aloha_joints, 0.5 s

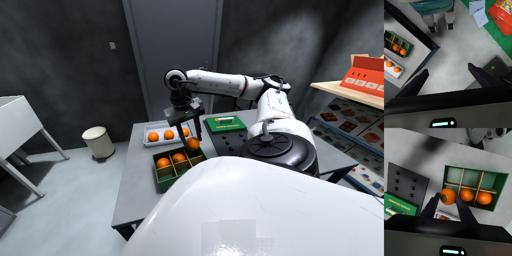R joints 62 92 -49 124 -85 111 -106, 283 -446 123, -14 -15 -98, 66 73 -20, 53. L joints 152 -6 -139 45 -15 110 -146, 438 47 440, 0 0 -100, 0 100 0, 128. Torso joints 350. Base. Head -64 35. Camera 108 -79 475, 35 -73 -58, -90 -43 0
[2.654, -0.097, -2.423, 0.777, -0.262, 1.917, -2.545, 1.00, 1.075, 1.607, -0.862, 2.165, -1.490, 1.933, -1.846, 0.41, 0.350, 0.000, 0.000, 0.000, -1.122, 0.619]

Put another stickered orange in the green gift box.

[2.654, -0.097, -2.423, 0.777, -0.262, 1.916, -2.545, 1.00, 0.998, 1.629, -0.933, 2.181, -1.562, 1.801, -1.851, 0.40, 0.350, 0.000, 0.000, 0.000, -1.121, 0.619]
